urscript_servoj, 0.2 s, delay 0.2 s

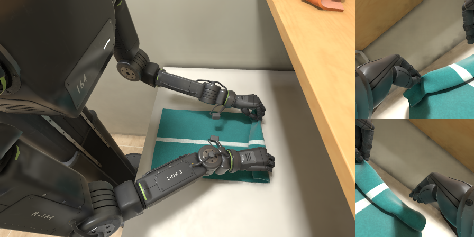R joints 6 7 -38 80 -75 -25 94, 537 -13 854, 65 18 -74, 74 7 66, 0, tips 11 45 101, 16 42 105, 3 40 105, -11 42 102, -23 44 92. L joints -4 8 -12 87 -41 -3 53, 541 145 859, 66 -16 -74, -74 5 -67, 0, tips 14 -33 104, 18 -41 105, 2 -41 107, -10 -38 102, -23 -40 92. Torso joints 841. Base. Camera 319 -258 1390, -11 57 -81, 99 12 -5
servoj([0.0980, 0.1177, -0.6704, 1.3976, -1.3165, -0.4446, 1.6445]) # right
rq_move(255) # right
set_thumb([0.011, 0.045, 0.101]) # right
set_index([0.016, 0.042, 0.105]) # right
set_middle([0.003, 0.040, 0.105]) # right
set_ring([-0.011, 0.042, 0.102]) # right
set_little([-0.023, 0.044, 0.092]) # right
servoj([-0.0734, 0.1326, -0.2125, 1.5251, -0.7137, -0.0608, 0.9268]) # left
rq_move(255) # left
set_thumb([0.014, -0.033, 0.104]) # left
set_index([0.018, -0.041, 0.105]) # left
set_middle([0.002, -0.041, 0.107]) # left
set_ring([-0.010, -0.038, 0.102]) # left
set_little([-0.023, -0.040, 0.092]) # left
set_torso([0.841])
set_base([0.000, 0.000, 0.0000])

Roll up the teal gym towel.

servoj([0.1282, 0.1483, -0.7754, 1.2977, -1.7255, -0.5685, 2.1093]) # right
set_thumb([0.012, 0.037, 0.105]) # right
set_index([0.017, 0.041, 0.105]) # right
set_middle([0.003, 0.042, 0.105]) # right
set_ring([-0.011, 0.042, 0.103]) # right
servoj([-0.1074, -0.0981, 0.0420, 1.4326, -0.8222, 0.2577, 0.7821]) # left
set_thumb([0.020, -0.072, 0.077]) # left
set_index([0.014, -0.016, 0.090]) # left
set_middle([0.005, -0.027, 0.098]) # left
set_ring([-0.010, -0.039, 0.103]) # left
set_little([-0.023, -0.041, 0.092]) # left
set_base([0.000, 0.000, 0.0001])
